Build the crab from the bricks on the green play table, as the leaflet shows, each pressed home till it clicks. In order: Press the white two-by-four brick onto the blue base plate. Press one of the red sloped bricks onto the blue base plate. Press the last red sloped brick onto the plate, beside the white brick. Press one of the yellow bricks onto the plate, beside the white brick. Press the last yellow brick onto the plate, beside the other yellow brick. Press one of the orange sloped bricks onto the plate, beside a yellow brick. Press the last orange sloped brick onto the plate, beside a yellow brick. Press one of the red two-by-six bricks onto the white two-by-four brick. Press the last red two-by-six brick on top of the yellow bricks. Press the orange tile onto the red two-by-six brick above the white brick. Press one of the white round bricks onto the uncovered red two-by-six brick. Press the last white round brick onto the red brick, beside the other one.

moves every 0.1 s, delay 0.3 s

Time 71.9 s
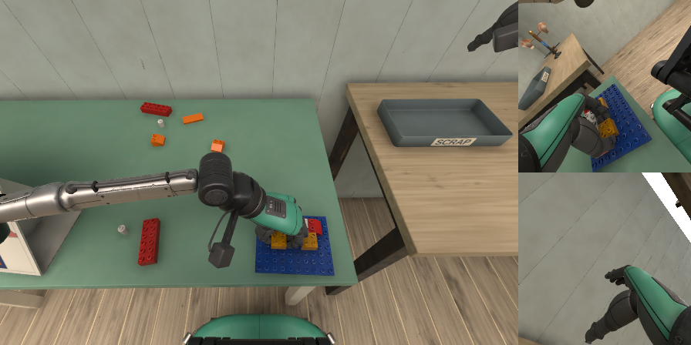C553 R601536368509557582506418557096t515488623i521606624m504606625r487607622l472604602e614566241 L509615294501600499400501506030t516478624i524433626m508433625r490458556l478458551e402562281 E500543

L476477522500487500500t499510500i500487500m499487500r501503504l501502506
L469485528500483500500r500501505
L465492531500480500500r500501505l500500503
L464497532500480501500m499499500r500499503l500500502
L464498533500480501500r500500502l500500502
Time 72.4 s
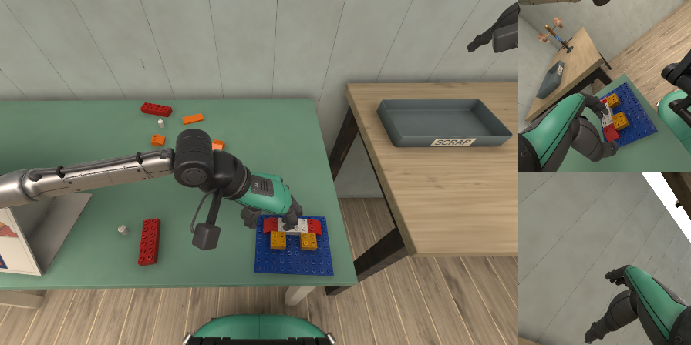C553 R601536368509557582506418557096t515488623i521606624m504606625r487607622l472604602e614566241 L502604300502600499400502492055t515489624i524419625m507419625r490460561l479460556e397557280 E500543

L464499533500480501500r500500502
L464499533500480500500
L464499532500480500500
L464498532500480501500e489490490
L464498532500480501500e492490492
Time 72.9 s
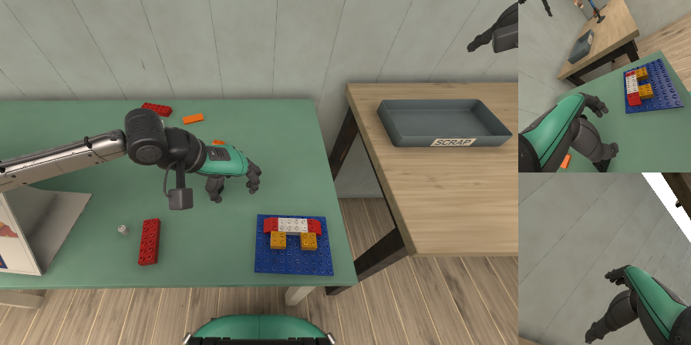C553 R601536368509557582506418557096t515488623i521606624m504606625r487607622l472604602e614566241 L484603317501600500410501457058t515490624i524417625m506417625r490460566l478461559e386552271 E500543

L464498533500480501500
L464498532501480500500
L464499531500480501500
L464498532500480501500
L465498533500480501500
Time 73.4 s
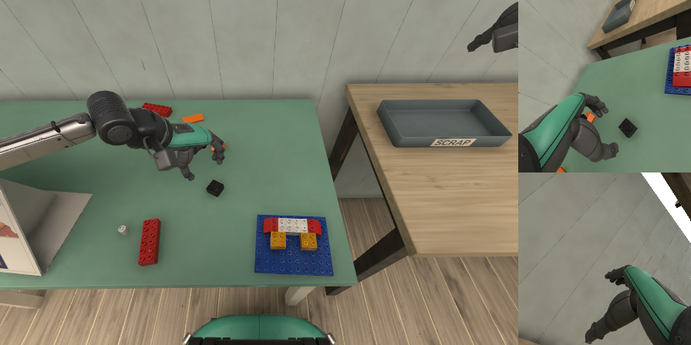C553 R601536368509557582506418557096t515488623i521606624m504606625r487607622l472604602e614566241 L465602335501600500431500428058t515490624i524417625m506417625r490460566l478460559e381548266 E500543

L465499533501480500500
L465498533501480501500
L464499532500480501500
L465499532500480501500
L466500531500481500500e505499509
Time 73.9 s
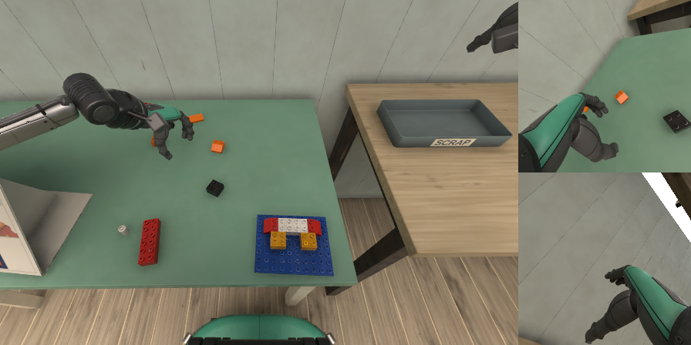C553 R601536368509557582506418557096t515488623i521606624m504606625r487607622l472604602e614566241 L447601352501600500460500408058t515490624i524417625m506417625r490460566l478460559e381547265 E500543

L469503528501483500500
L473507524501485501500
L481511518500489501500
L486514512500492501500
L493514506
